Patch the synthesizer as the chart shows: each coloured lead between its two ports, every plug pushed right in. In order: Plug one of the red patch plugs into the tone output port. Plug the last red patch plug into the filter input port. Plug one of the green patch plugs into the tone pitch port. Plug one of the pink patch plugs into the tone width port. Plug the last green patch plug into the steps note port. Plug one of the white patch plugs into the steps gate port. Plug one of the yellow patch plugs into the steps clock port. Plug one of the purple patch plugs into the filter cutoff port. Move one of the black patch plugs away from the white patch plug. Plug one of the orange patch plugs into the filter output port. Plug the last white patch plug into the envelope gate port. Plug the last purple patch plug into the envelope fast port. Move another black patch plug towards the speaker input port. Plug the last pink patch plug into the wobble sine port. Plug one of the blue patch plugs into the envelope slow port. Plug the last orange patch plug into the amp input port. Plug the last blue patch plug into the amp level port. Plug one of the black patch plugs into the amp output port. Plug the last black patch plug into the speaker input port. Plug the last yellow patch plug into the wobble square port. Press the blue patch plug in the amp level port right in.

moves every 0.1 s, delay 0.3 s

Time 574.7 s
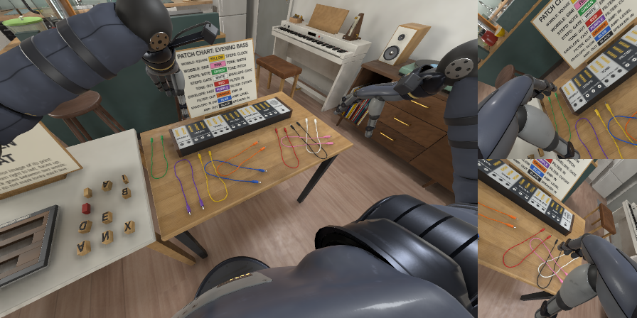C550 R582575350500600500463500593096t515488623i521606624m504606625r487607622l472604602e620580277 L454562356500600500537500407096t515512623i521394624m504394625r487393622l472396602e400535287

hold
B500500498
B501500491
B501500482
B502500473
R502500499 B503500465
L501500500 B503500458
L501500500 B503500451
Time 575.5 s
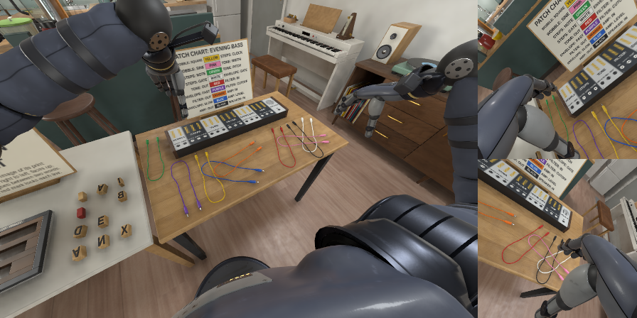C550 R582575350500600500463500593096t515488623i521606624m504606625r487607622l472604602e620580277 L454562356500600500537500407096t515512623i521394624m504394625r487393622l472396602e400535287

B504500444
L501499500 B505500438
R501500500 B505500432
L501500500 B505500428
B506500425
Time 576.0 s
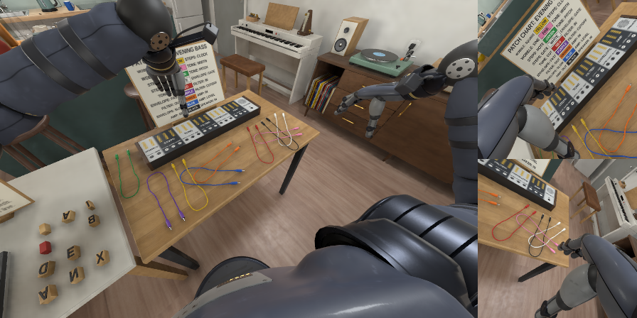C550 R582575350500600500463500593096t515488623i521606624m504606625r487607622l472604602e620580277 L454562356500600500537500407096t515512623i521394624m504394625r487393622l472396602e400535287

B506500422
L500500500 B506500419
R500500499 B506500419
B506500419
B506500420
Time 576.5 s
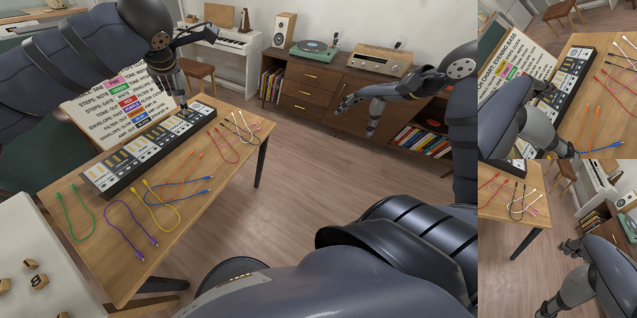C550 R582575350500600500463500593096t515488623i521606624m504606625r487607622l472604602e620580277 L454562356500600500537500407096t515512623i521394624m504394625r487393622l472396602e400535287

B506500422
B506500425
B506500428
B505500433
B504500439
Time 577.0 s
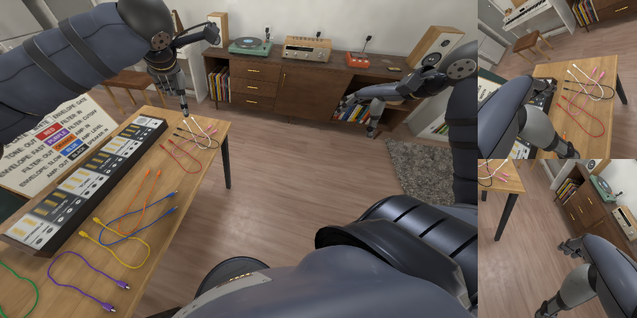C550 R582575350500600500463500593096t515488623i521606624m504606625r487607622l472604602e620581277 L454562356500600500537500407096t515512623i521394624m504394625r487393622l472396602e400535287

B504500445
R499499500 B504500452
B503500460
L498500500 B503500468
B502500476
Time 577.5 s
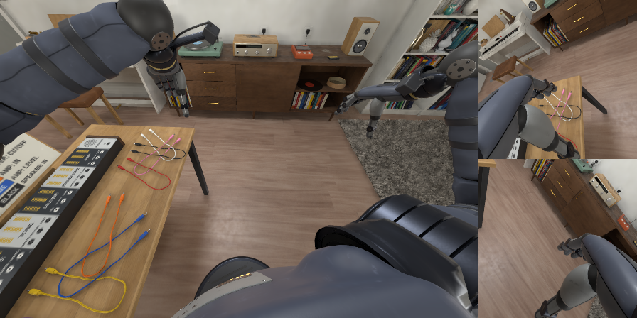C550 R582575350500600500463500593096t515488623i521606624m504606625r487607622l472604602e619581277 L454562356500600500537500407096t515512623i521394624m504394625r487393622l472396602e400535287

R499500500 B501500484
R498500500 L498500499
B506500499
B518500501
B532500500
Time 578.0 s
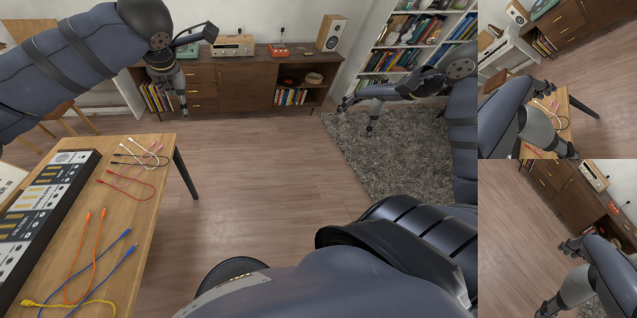C550 R582575350500600500463500593096t515488623i521606624m504606625r487607622l472604602e619580277 L454562356500600500537500407096t515512623i521394624m504394625r487393622l472396602e399535287

B544500500
B553500500
B558500500
B559500499
B556500500
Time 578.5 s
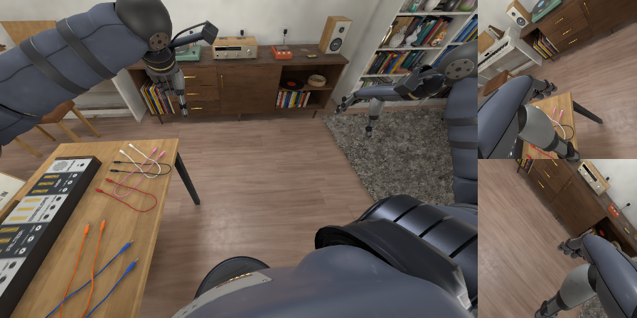C550 R582575350500600500463500593096t515488623i521606624m504606625r487607622l472604602e620580277 L454562356500600500537500407096t515512623i521394624m504394625r487393622l472396602e399535287

B550500500
B540500501
B528500500
B514500500
B503500503
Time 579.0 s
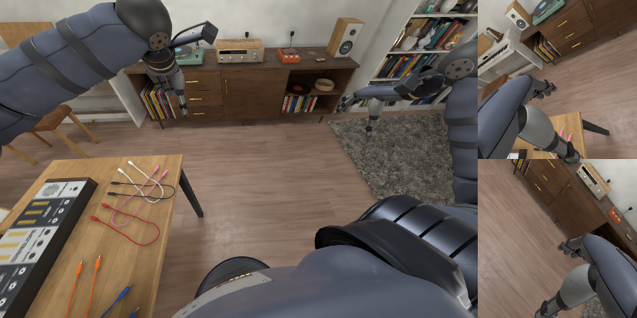C551 R582576350500600499463501593096t515488623i521606624m504606625r487607622l472604602e620580276 L454562356500600500537500407096t515512623i521394624m504394625r487393622l472396602e400535286

B500500511
B501500521
R498500502 B502500529
R497500503 L497502502 B502500536
R498499501 B503500544
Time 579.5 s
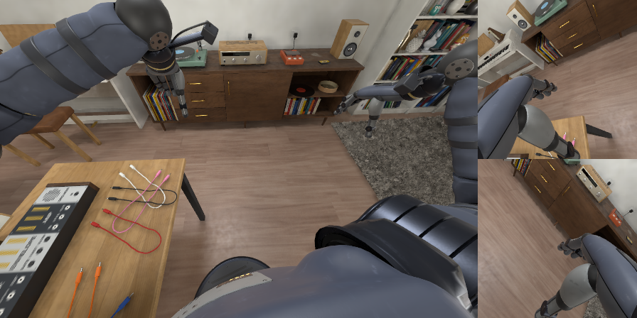C550 R582575350500600500463500593096t515488623i521606624m504606625r487607622l472604602e619580278 L454561356499600500537501407096t515512623i521394624m504394625r487393622l472396602e399535288

B503500551
L499499499 B504500557
B505500562
L498501501 B505500568
R498500501 B505500572
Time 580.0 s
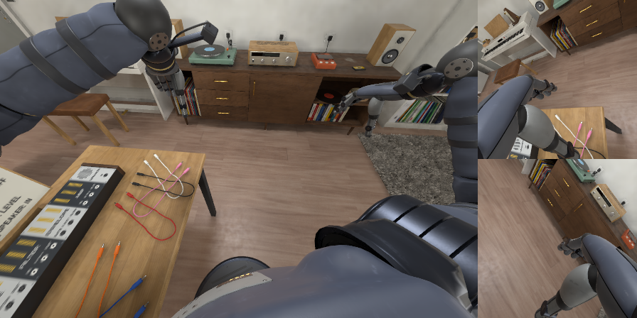C550 R582575350500600500463500593096t515488623i521606624m504606625r487607622l472604602e620580277 L454561356500600500537500407096t515512623i521394624m504394625r487393622l472396602e399535287

B506500576
B506500578
B506500580
B506500581
B506500581
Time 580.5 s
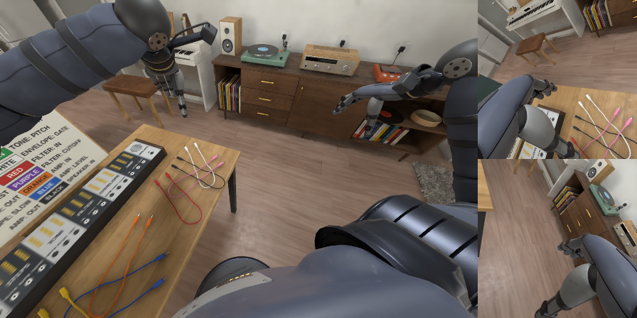C550 R581575351500600500463500593096t515488623i521606624m504606625r487607622l472604602e620580277 L453562356500600500537500407096t515512623i521394624m504394625r487393622l472396602e399535287

B506500579
B505500577
B505500574
B505500570
B505500565
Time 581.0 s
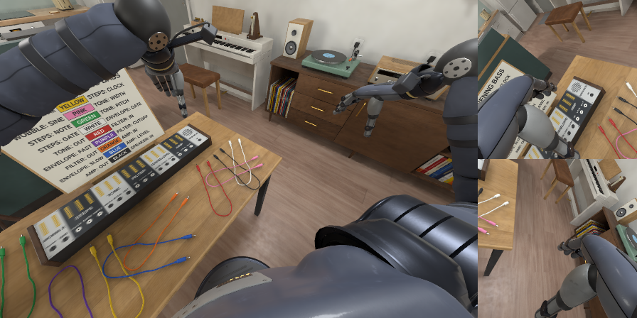C550 R581575351500600500463500593096t515488623i521606624m504606625r487607622l472604602e620580277 L453562356500600500537500407096t515512623i521394624m504394625r487393622l472396602e399535287

B505500560
R501500499 B505500553
B504500546
B503500539
L501499499 B502500531
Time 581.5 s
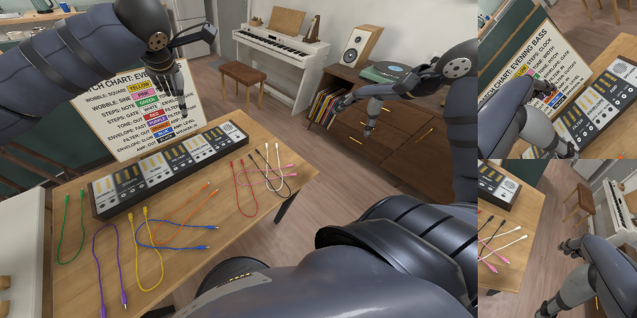C550 R582575350500600500463500593096t515488623i521606624m504606625r487607622l472604602e620580277 L454562356500600500537500407096t515512623i521394624m504394625r487393622l472396602e399535287

R501500499 B501500522
B501500514
R502500499 L502500500
hold
hold
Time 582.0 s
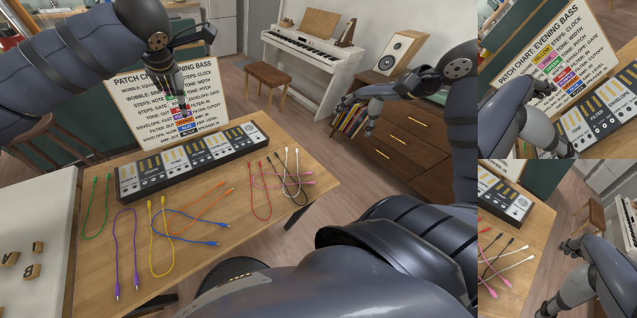C550 R582575350500600500463500593096t515488623i521606624m504606625r487607622l472604602e620580277 L454562356500600500537500407096t515512623i521394624m504394625r487393622l472396602e399535287

hold
hold
hold
hold
Li499500500m500507500r500502500
Li497500500m500533494r500520501l501508504
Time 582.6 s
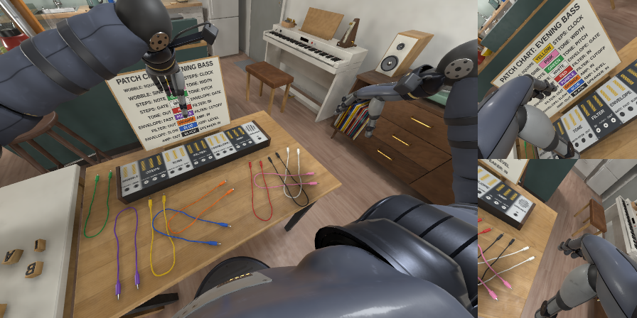C550 R582575350500600500463500593096t515488623i521606624m504606625r487607622l472604602e620580277 L454562356500600500537500407096t515512623i521394624m504394625r487393622l472396602e400535287

Li495500500m501555473r501552487l503537506
Li495500500m502550457r502562457l507561486
Lm502527461r502541447l506553460
Ll505526456
Lm500503492r501501488l500503474
Lm500500495r500500498l500500492
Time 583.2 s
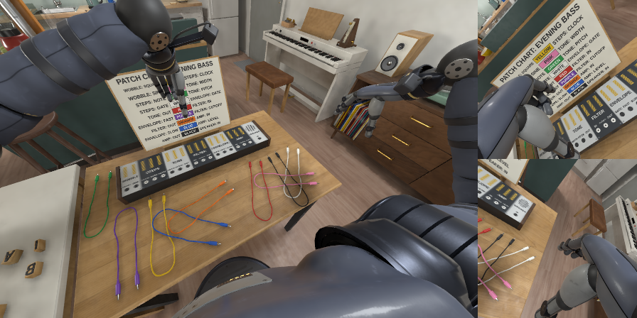C550 R582575350500600500463500593096t515488623i521606624m504606625r487607622l472604602e620580277 L454562356500600500537500407073t515512623i516395624m505453591r489456593l476449599e400535287

Lm500500496r500500498l501500498
Lr500499497l500500496
Lr500500498l500499497
Lr500500498l500500498
Ri499500500m500490500r500497501 Lr500500499
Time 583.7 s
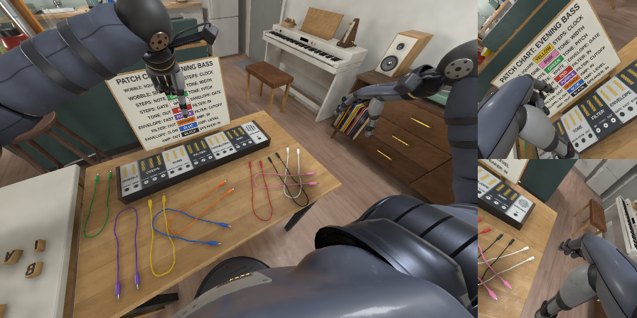C550 R582575350500600500463500593096t515488623i521606624m504606625r487607622l472604602e620580277 L454562356500600500537500407072t515512623i515395624m506456575r490460568l479462563e400535287

Ri497500500m500466493r500476499l501488505
Ri495500500m501445471r501442481l505457504
Ri495500500m502452457r502441455l507438480
Rm501474462r503463450l505451456
Rl503479459
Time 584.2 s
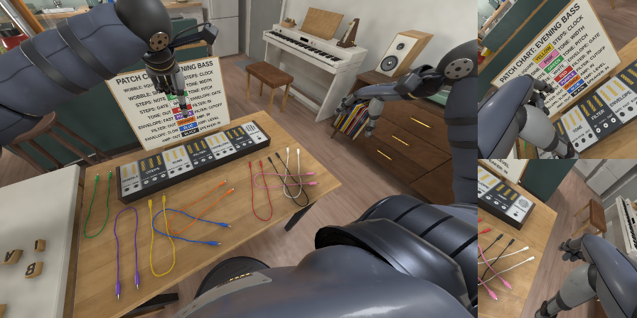C550 R582575350500600500463500593084t515488623i518605624m505569616r487576619l474587608e620580277 L454562356500600500537500407072t515512623i515395624m506457574r490460566l479461560e400535287

Rm501498493r501499489l501498479
Rm501500495l500501492
Rr500500498
Rr500501496l500501497
hold
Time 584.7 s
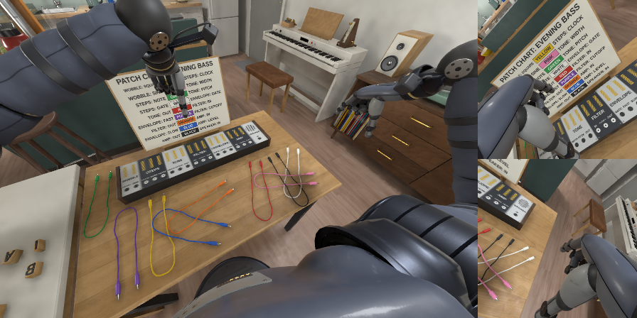C550 R582575350500600500463500593072t515488623i515605624m506543577r490539570l479538563e620580277 L454562356500600500537500407072t515512623i515395624m506457574r490460566l479461560e400535287

hold
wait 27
R499501502
R498503504
R496504506501500501500
R495506507
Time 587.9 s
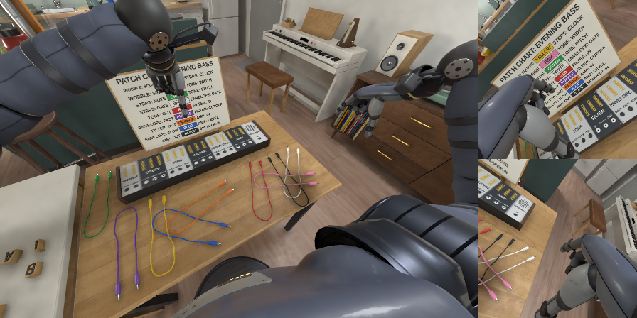C550 R582575350500600500463500593072t515488623i515605624m507544575r490540566l479539560e620580277 L454562356500600500537500407072t515512623i515395624m506457574r490460566l479461560e400535287

R495507509502499501500e497505503
R494508510502499501500e497506503
R493509512502499502500e497504503
R491510513502499502500e497504504
R490512514503499502500e497505503
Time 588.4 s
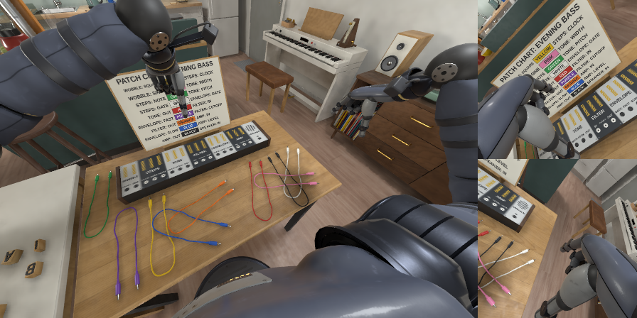C550 R580578355498600502462498592072t515488623i515605624m507544575r490540566l479539560e619581278 L454562356500600500537500407072t515512623i515395624m506457574r490460566l479461560e400535287

R489514515503499502500e497505503
R487515516503499502500e497505503
R486516517504499501500e496506505
R484518518504498501500e495507505
R483519518504497502500e495507505
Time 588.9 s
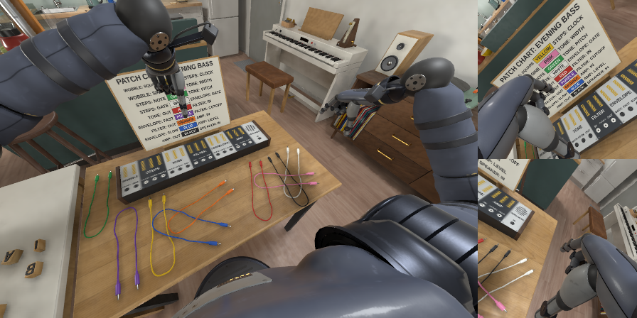C550 R574585363495600506460493591072t515488623i515605624m507544575r490540566l479539560e618583280 L454562356500600500537500407072t515512623i515395624m506457574r490460566l479461560e400535287

R481520518505497502500e495507505
R479522517505497501500e495507505
R478523517506497501500
R476524516506496501500
R474525514506495501500
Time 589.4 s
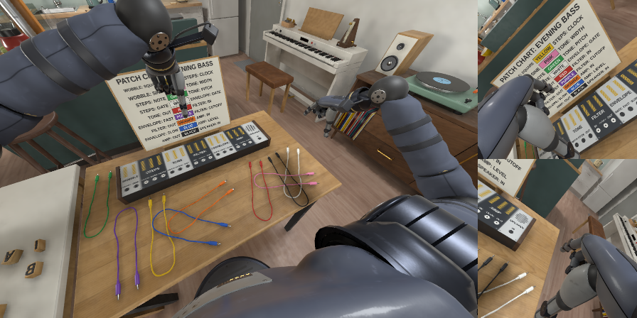C550 R565596373492599513456485589072t515488623i515605624m507544575r490540566l479539560e615586284 L454562356500600500537500407072t515512623i515395624m506457574r490460566l479461560e400535287

R471526513507495501500e493508506
R469526512508494502500e493507507
R467523512510494502500e492508508
R463518512512494502500e490509509
R457510514516493503500e488509511
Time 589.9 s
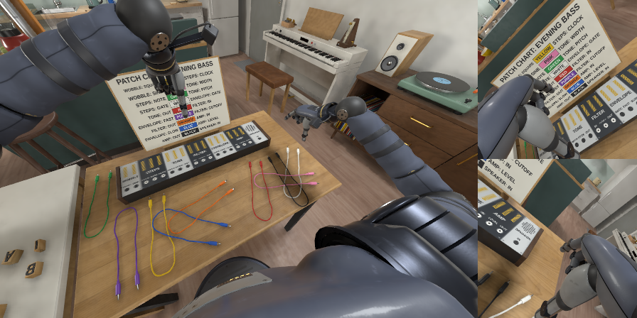C550 R550610382489597523449475582072t515488623i515605624m507544575r490540566l479539560e611590288 L454562356500600500537500407072t515512623i515395624m506457574r490460566l479461560e400535287

R449496515521492506500e485511514
R442479514526491509500e483512516
R440465510528490511500e481512517
R442458503527488513500e479511516
R447458497524487514500e479511514
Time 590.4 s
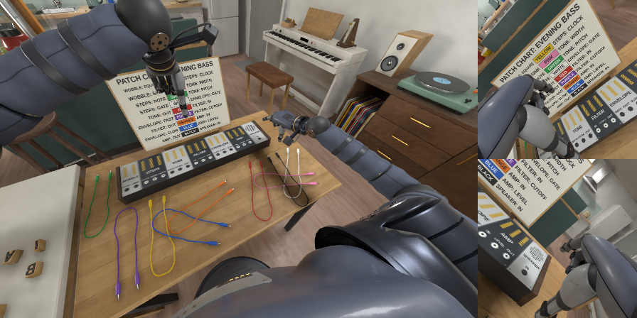C550 R526613391479585549441449563072t515488623i515605624m507544575r490540566l479539560e604595296 L454562356500600500537500407072t515512623i515395624m506457574r490460566l479461560e400535287

R453462493521487514500e478512512
R458471489517486514500e478514510
R463482487512484512500
R468496487507483510500e477516504
R472510488503483507500e475517501
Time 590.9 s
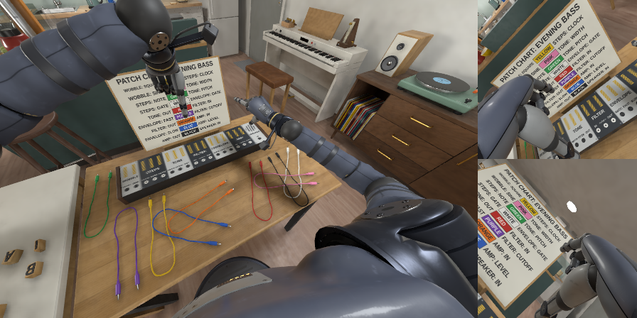C550 R496591391448548571449416519072t515488623i515605624m507544575r490540566l479539560e592601303 L454562356500600500537500407072t515512623i515395624m506457574r490460566l479461560e400535287

R473524486498483502500e475516500
R473534484496482497500e476514501
R471540480495480493500e476512504
R467542476496478487500e475507509
R464540472500477481500e474500515
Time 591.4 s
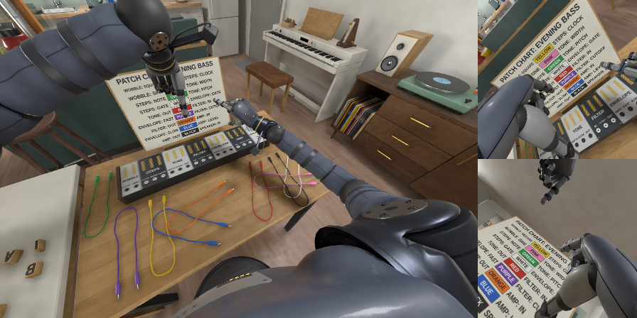C550 R477595383423536553457410498072t515488623i515605624m507544575r490540566l479539560e579610305 L454562356500600500537500407072t515512623i515395624m506457574r490460566l479461560e400535287

R464537470505476476500e474492522
R467533471512474472500e473484528
R475530476518473468500e473477533
R485526484522474465500e474471534
R495522493526475465500e476467532
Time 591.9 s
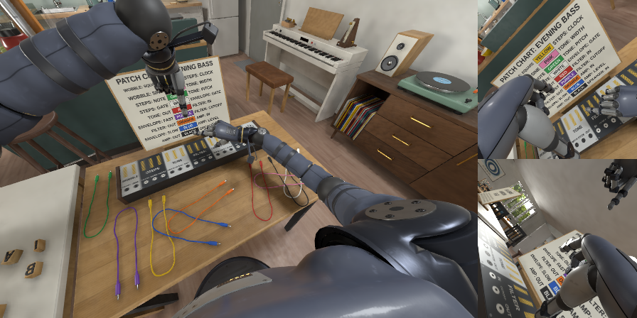C550 R458618367424563519435429474072t515488623i515605624m507544575r490540566l479539560e564609314 L454562356500600500537500407072t515512623i515395624m506457574r490460566l479461560e400535287

R504516500529475468500e478465529
R509511504530473471500e480464525
R510505506530470475500e482465521
R510501505527468478500e484467518
R513506503524466479500e487470514
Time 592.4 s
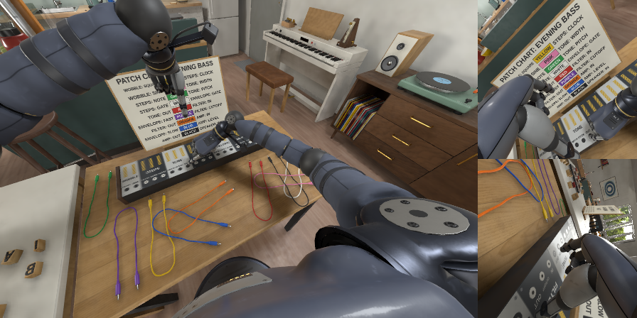C550 R456632363464588529437500422072t515488623i515605624m507544575r490540566l479539560e552591330 L454562356500600500537500407072t515512623i515395624m506457574r490460566l479461560e400535287

R516510504522464480500i506493504e490473511
R512501504518464483500i502497501e490472510
R514499502515465482500i501500500e491473508
R515497503513467482500i500501500e491473507
R518497506510470482500e492473506
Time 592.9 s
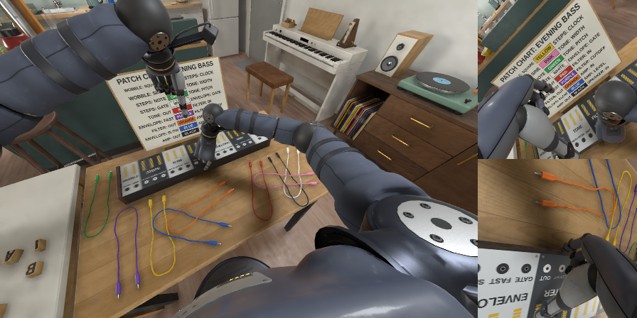C550 R462633366470581550504554416072t515488623i515605624m507544575r490540566l479539560e545574338 L454562356500600500537500407072t515512623i515395624m506457574r490460566l479461560e400535287

R520497508508473482500e495477504
R521496509507475482500e496478503
R522495510505477482500e495477503
R522493510504479482500e496479502
R521493510503481482500e496481501
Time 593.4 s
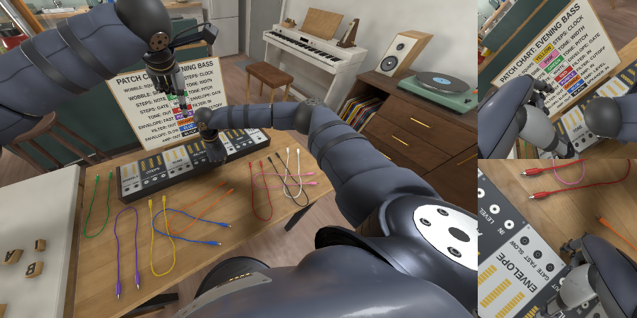C550 R472632369468581549565556449072t515488623i516605624m507544575r490540566l479539560e542561341 L454562356500600500537500407072t515512623i515395624m506457574r490460566l479461560e400535287

R521493510502483483500e495480501
R521492510502486484500e498482500
R521491510501488485500e498486500
R519492509500490487500e498488500
R517493507500491488500e498487499
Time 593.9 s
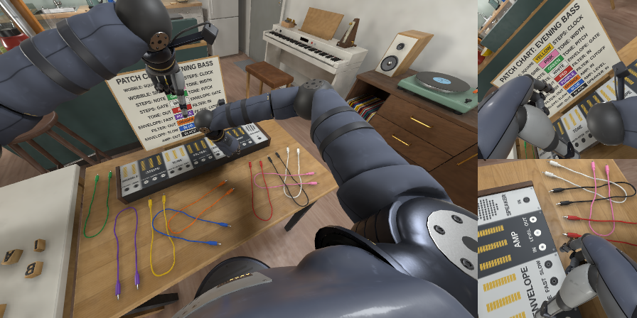C550 R485627375478587544593532483072t515488623i516605624m507544575r490540566l479539560e541549342 L454561356500600500537500407072t515512623i515395624m506457574r490460566l479461560e400534287

R515493507500492489500e498488499
R513493506500494491500e500490499
R511493505500496492500
R509496503500496494500
R506497502500497496500
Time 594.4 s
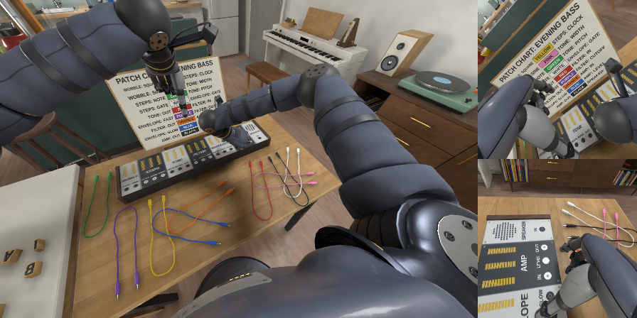C550 R495624379491591541600509501072t515488623i516605624m507544575r490540566l479539560e541542341 L454561356500600500537500407072t515512623i515395624m506457574r490460566l479461560e400535287

R504498502500499497500
hold
R500499500
hold
hold
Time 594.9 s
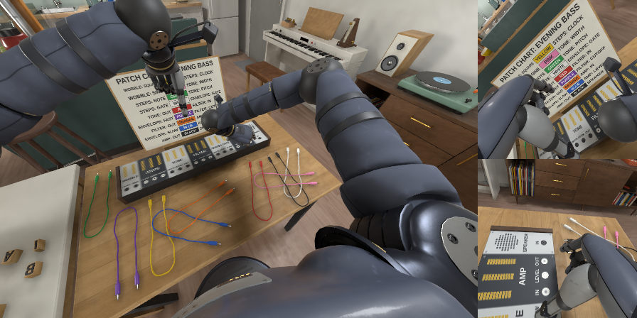C550 R499622381498591541600500506072t515488623i516605624m507544575r490540566l479539560e541541341 L454561356500600500537500407072t515512623i515395624m506457574r490460566l479461560e400535287

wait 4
R502506494t500502501i500498501 L492504496499502502500t500498501i500506502
R504513488t500510501i500490501 L482508492499505504500t500490501i500516500
R507523480t500512501i500489501 L469514487498509507500t500488501i500516498
R510530473t500513501i499488499 L459518482497513510500t500487501i500511494
R512533470i499487490 L454521479497515512500i501512483e464507471
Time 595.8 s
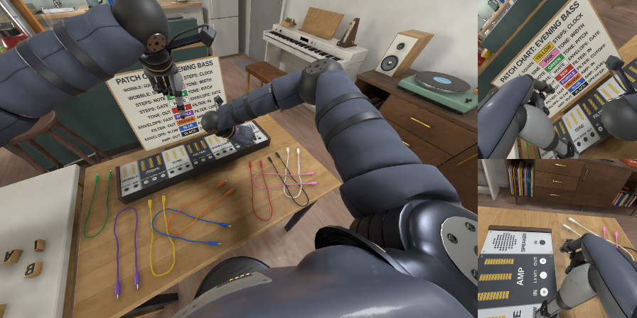C550 R500624378497591541600500506068t515490624i516601625m507544575r490540566l479539560e541542341 L450563354497600499534501406065t515510624i515402626m506457574r490460566l479461560e396536285

R511532471i501486483 L453522478497514512500i501511486
R510530477t497503498i501489485 L453522479498513510500t500499497i501510490
R506519487t499505493i501491492 L453523480499512510500t500495493i501510498
R502508493t500510486i501490498 L452522479500511510500t500490485i501511499
Rt501511484i502489500 L453521478500511509500t501489484i501505500e472510454
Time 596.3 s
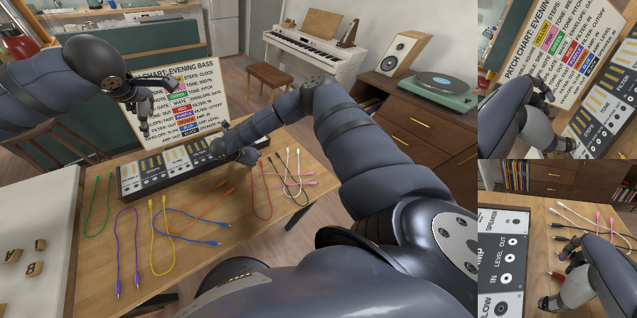C550 R505641364497591541600500506042t515504625i516578610m507544575r490540566l479539560e543551342 L425575343476597498509500400041t515496625i516424608m506457574r490460566l479461560e377542269

Rt501510488i501495500 L453521478500511509500t501490488i501504500e477509454
Rt501509494i500496500 L453521478500511509500t501491495i500502500e480509451
Rt501510498 L453523478501511509500t501489499
Rt500506499i500498499 L453522479502511509500t500498499i500502499l500500499
Rt500504498i501493497m500500498r500500498l500500498 L453521478502511509500t500495498i501508497m500500498r500500498l500499498
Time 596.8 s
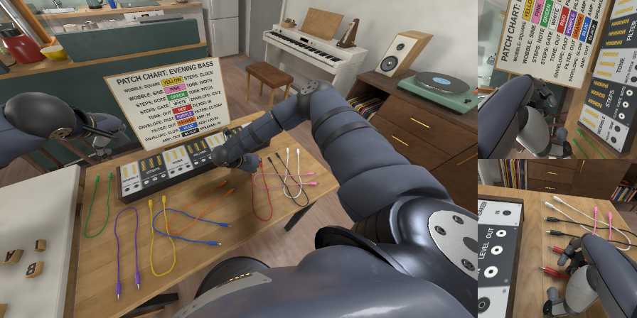C550 R506643362498591541600500506021t516519607i517567608m507544575r490540566l479539560e543553342 L398587332459591506487500401020t517480607i518434608m506457574r490460566l479461560e362548244

Rt501502500i500499500m499500500r499500500l500499500 L452522477502512510500t500498500i500501500m500499500r500499500l500499500
Rt501503500i500502501 L453523478504514511500i500498501m500500501r500500501l500500501
Ri500500501r500500501 L454522479505515512500t501499500i500498501m500500501r500500501l500500501
Ri500502500 L457520480506517513500t501498500i500498500
Rl500501500 L463517482507518513500
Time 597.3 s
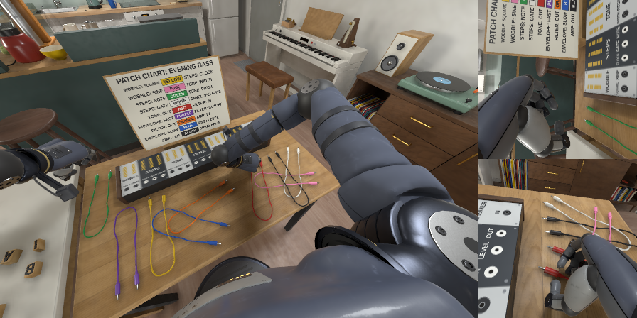C550 R506643362498591541600500506012t517527606i518563607m506544574r490540566l479539560e543552342 L371598321446581521464500407012t517473606i518437607m506456574r490459566l478461559e358553214

L476511488507515511500
L488506494505510507500
L495503498502505504500
L499501500501502501500
L500499500
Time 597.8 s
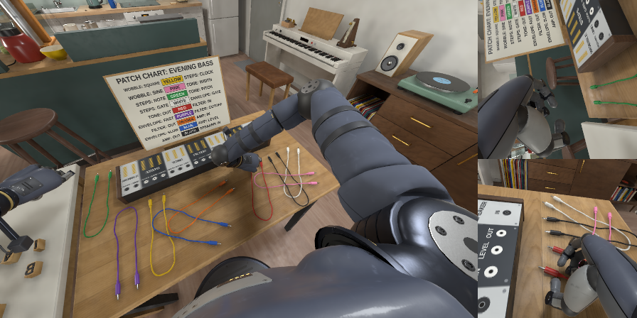C550 R506642362498591541600500506011t517529606i518565607m506544574r490540566l478539560e543552342 L354605314440565546440500420010t518471606i518435607m506457574r490460566l478461560e361553197

hold
hold
hold
R504505504
R508511507
R508515506
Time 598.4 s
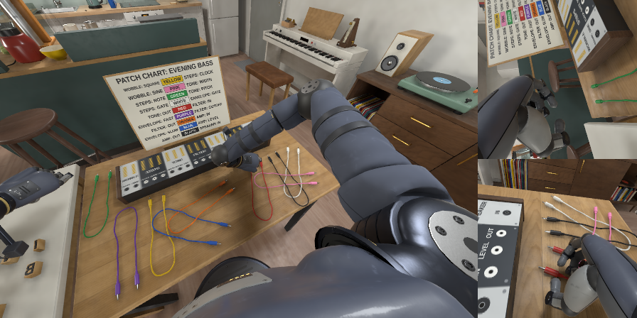C550 R506643362498591541600500506011t517529606i518565607m506544574r490540566l478539560e543552342 L354606313440564547438500421010t518471606i518435607m506457574r490460566l478461560e361553196

R506516505500501500500t500504500i500496500
R503513503
R501510501t500504500i500495500
R500505500i500495500
hold
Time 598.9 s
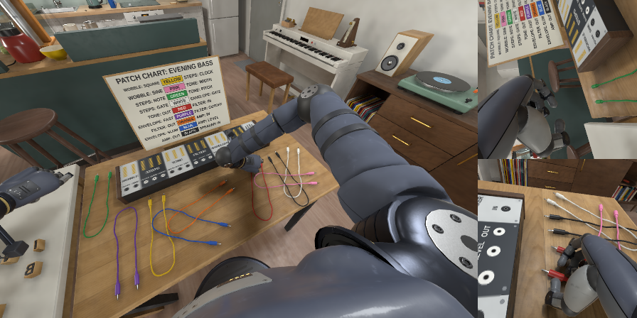C550 R509649365498591540600500505008t517530606i518564608m506544574r490540566l478539560e543557341 L354605314440564547438500421010t518471606i518435607m506457574r490460566l478461560e361553196

Rt500502501i501496501
Rt499503501i500496501
Ri500495500
Rt500502498i500497498
R500501500t501509495i502491494m501500497r500500497l501500498
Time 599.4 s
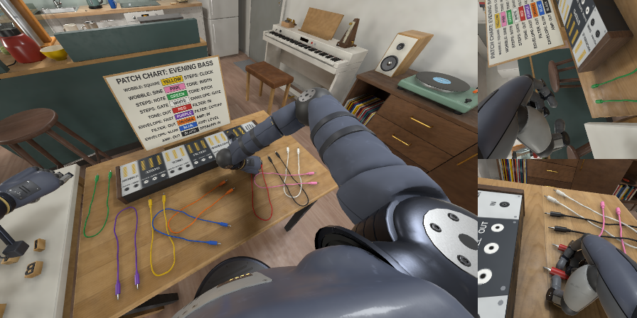C550 R509650365498591541600500505002t518534606i519558608m506544574r490540566l478539560e543557342 L354605314440564548438500421010t518471606i518435607m506457574r490460566l478461560e361553196

R500496500t501515491i503486490
R500487500i503487492m500500497r500500497l501500497
R500480499t501511495i502490495m500500497r500500497
R500480500t501507497i501493497m500500497r500500497l501500498
R501484500m500500497r500500497l500500498
